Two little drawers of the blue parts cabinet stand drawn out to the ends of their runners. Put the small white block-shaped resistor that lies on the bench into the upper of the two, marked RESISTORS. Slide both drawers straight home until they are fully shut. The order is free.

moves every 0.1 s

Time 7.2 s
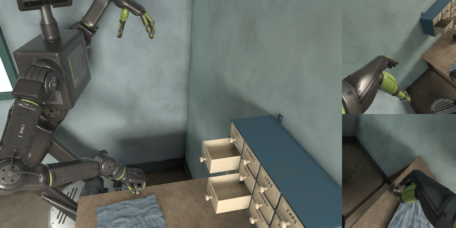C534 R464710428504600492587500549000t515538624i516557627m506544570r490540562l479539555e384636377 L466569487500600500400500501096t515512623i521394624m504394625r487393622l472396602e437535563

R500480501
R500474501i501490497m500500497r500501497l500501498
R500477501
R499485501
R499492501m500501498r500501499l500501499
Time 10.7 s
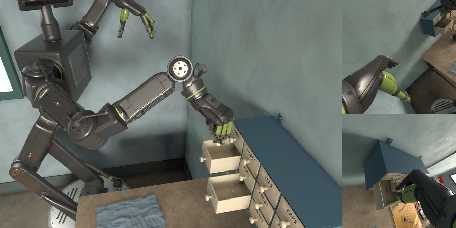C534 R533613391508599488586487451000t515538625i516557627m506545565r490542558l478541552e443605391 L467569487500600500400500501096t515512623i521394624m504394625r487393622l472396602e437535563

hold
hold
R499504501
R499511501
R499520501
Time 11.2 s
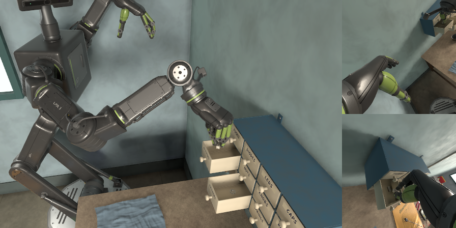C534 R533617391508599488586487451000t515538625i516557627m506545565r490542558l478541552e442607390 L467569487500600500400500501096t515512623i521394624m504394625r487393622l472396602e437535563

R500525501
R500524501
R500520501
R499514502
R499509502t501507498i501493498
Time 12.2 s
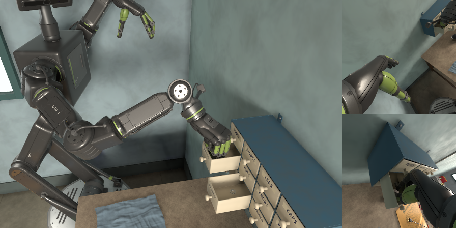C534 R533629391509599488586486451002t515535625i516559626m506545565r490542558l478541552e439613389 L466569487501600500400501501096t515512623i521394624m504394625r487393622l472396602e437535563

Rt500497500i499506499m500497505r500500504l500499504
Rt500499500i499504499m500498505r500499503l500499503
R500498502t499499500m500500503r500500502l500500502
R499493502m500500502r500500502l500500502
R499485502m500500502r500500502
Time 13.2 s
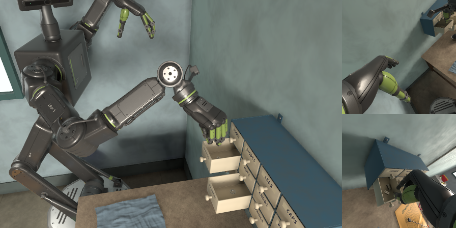C534 R528613390517598495584483449000t515537625i516561625m506543574r490540566l479539559e437608386 L466569487500600500400500502096t515512623i521394624m504394625r487393622l472396602e437535563

R463501491510502488500t500505500i500496500
R463512492511502487500t500505500i500496500
R468519494511502486500t500504500i500496500
R480527497510502488500i500496500
R491530500508502490500i501495500
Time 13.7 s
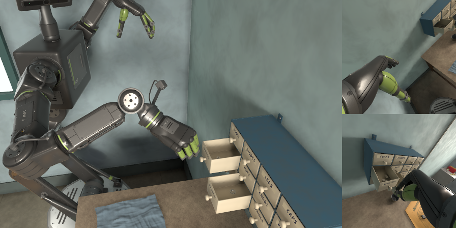C534 R514622387537592510578475442000t515542625i516556626m506543574r490540566l479539559e409612371 L466569487501600500400501501096t515512623i521394624m504394625r487393622l472396602e437535563

R497525501506501493500i501495500
R499515501504500496500t501505498i501495498
R499506501502500498500t501506498i501495498m500500497r500500497l501501498
Ri501495498l501500497
Rm500500497r500500497
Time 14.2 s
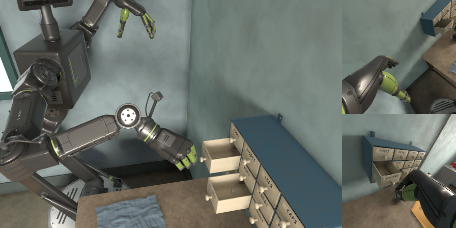C534 R513630387544588516575473440000t515543625i517554626m506543571r490540563l479539557e402611369 L467569487500600500400500501096t515512623i521394624m504394625r487393622l472396602e437535563

Rm500500497r500501498l500500498
Rr500501498
R503498502t500505498i500496498m500501498r500501498l500501499
R508498503l500501499
R513498505
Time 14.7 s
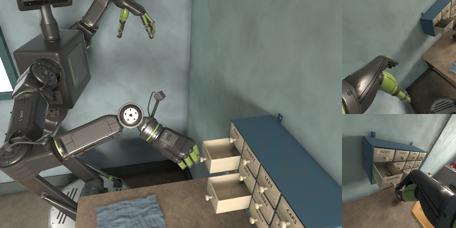C534 R515629388544588516575473440000t515543624i516554625m506544568r490541561l479540555e405613370 L466569487501600500400500501096t515512623i521394624m504394625r487393622l472396602e437535563

R517498505i501496499
R524498506t501504498
R532498510t501505498
R536499511
R536499512i501500500
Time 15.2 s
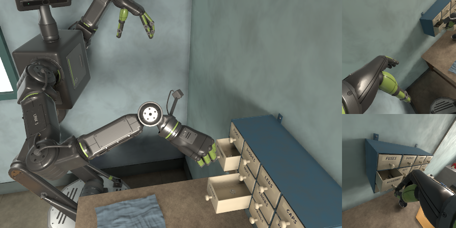C534 R529629390544589516575474440000t515540624i517551625m506544568r490541561l478540555e419619377 L466569487501600501400501501096t515512623i521394624m504394625r487393622l472396602e437535563

R528499510t500506498
R520499508
R513499506t500505498
R510498506i501500500
R507498506i500501500
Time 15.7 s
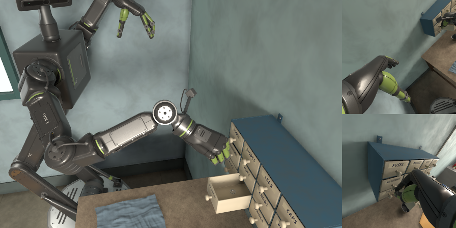C534 R538629391544589515575474439000t515540624i517551625m506544568r490541561l478540555e428621382 L466569487501600501400501501096t515512623i521394624m504394625r487393622l472396602e437535563

Rt500505498
Rt500504498
hold
R501499504
R496499502
R488500498i501502501
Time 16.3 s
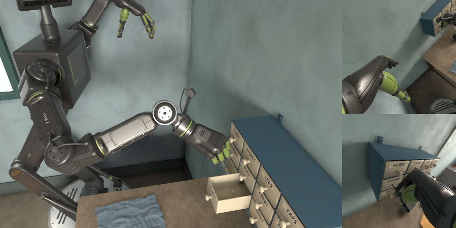C534 R537629392544588516575473440000t514541623i517553625m506544568r490541561l478540555e427621382 L467569487500600500400500501096t515512623i521394624m504394625r487393622l472396602e437535563

R474502490i501500500
R461504482
R454507475t500497501i499501501m500499506r500499505l500499505
R455510471i499500501
R463514466t500498501
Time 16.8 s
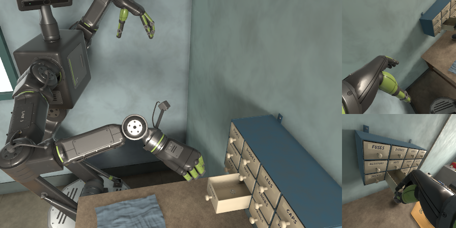C534 R516634379545588515575473440000t514539624i517555626m506543574r490540565l478539559e405614370 L466569486501600500400501502096t515512623i521394624m504394625r487393622l472396602e437535563

R475518465i500498499
R488518470t500501500l501500500
R499516477t500502500i500499499
R510512485t501501499i500497499
R518509493t501506497i501491497m500500498r500500498l500500498
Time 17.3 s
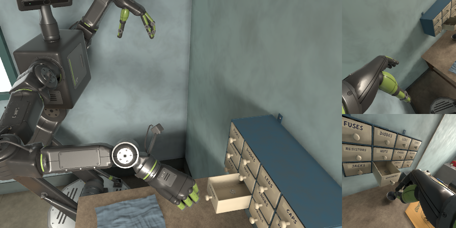C534 R515643366544588516575473440000t515540624i517552625m506543574r490540566l479539560e398609368 L467569487500600500400500501096t515512623i521394624m504394625r487393622l472396602e437535563

R520503501t502511495i502486495m500500497r500500497l500500497
R520500505t501508497i502491496m500500497l501500497
R525498506t501501500i501499500m500500497r500500497l501501497
R532498509m500500497r500500497
R538499510t501502499m500500497l500500498
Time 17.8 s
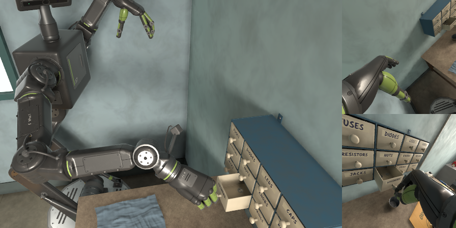C534 R529644367544588516575474440000t515538624i518549624m506543569r490540561l479540555e411619374 L466569487501600501400501502096t515512623i521394624m504394625r487393622l472396602e437535563

R539498511i500501500r500501499l500500499
R531498510m500501499
R522498508i500502500
R515498506
R511498506
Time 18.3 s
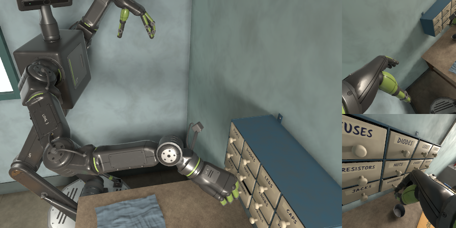C534 R542644370544589516575474440000t515538623i518549624m506544568r490541560l479540555e426622382 L466569487501600500400500501096t515512623i521394624m504394625r487393622l472396602e437535563

R507498505
hold
Rt500503499
hold
R501498504t500503499i500503501
R498498504
R492498502
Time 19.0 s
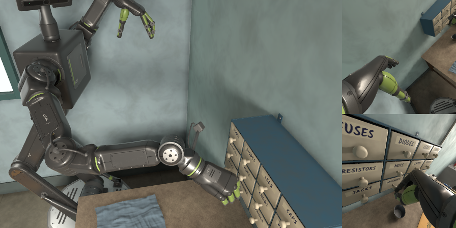C534 R542644370544588516575473440000t514537623i518549624m506544568r490541560l479540555e427622382 L466569487500600500400500501096t515512623i521394624m504394625r487393622l472396602e437535563

R481498499
R469497496t501501500e470499483
R459493494t500493501i499508502m500499502r500500501l500500501e462494480
R455489494t500479502i498523503m500499504r500500504l500500502
R459487496t500471501i498532501m500500506r500499505
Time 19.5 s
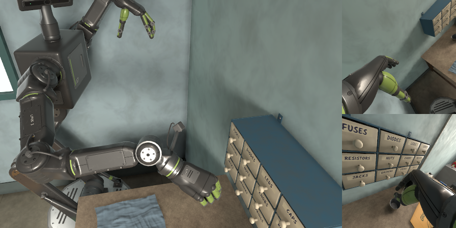C534 R526642368545588515575473440005t515532624i517560627m506543570r490541562l479540555e410619373 L466569487500600500400500502096t515512623i521394624m504394625r487393622l472396602e437535563

R467490499t500476500i498526499m500500502l500500502 L500500503
R477492500i499514498m500500502r500500502l500500502
R486495501t500495500m500500501r500500501
R493497501l500500502 L500499501
hold
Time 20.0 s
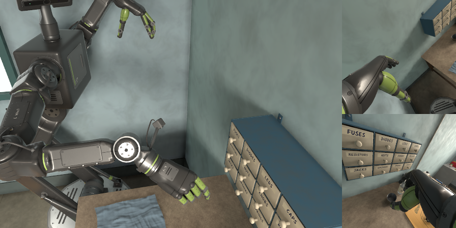C534 R515639367544588516575473440041t515508624i515585625m506543574r490540566l478540558e399610368 L467569487500600500400500501096t515512623i521394624m504394625r487393622l472396602e437535563

Rt500501500i500499500
Rl501499501
hold
hold
R498498502
hold
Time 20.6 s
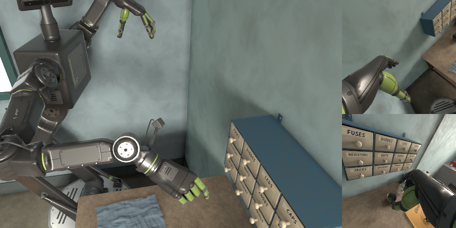C534 R515639367544588516575473440040t515509624i515585625m506544574r490540566l479539560e399610368 L467569487500600500400500501096t515512623i521394624m504394625r487393622l472396602e437535563

hold
hold
hold
hold
hold
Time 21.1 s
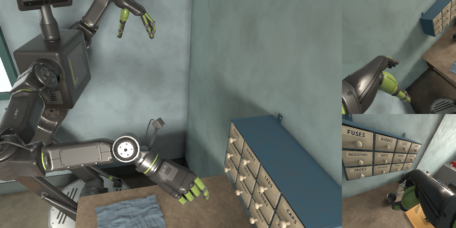C534 R515639367544588516575473440040t515509624i515585625m506544574r490540566l479539560e399610368 L467569487500600500400500501096t515512623i521394624m504394625r487393622l472396602e437535563

hold
hold
hold
hold
hold
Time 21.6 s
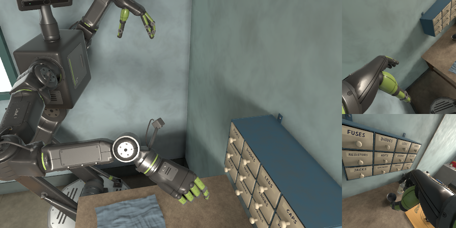C534 R515639367544588516575473440040t515509624i515585625m506544574r490540566l479539560e399610368 L467569487500600500400500501096t515512623i521394624m504394625r487393622l472396602e437535563

done
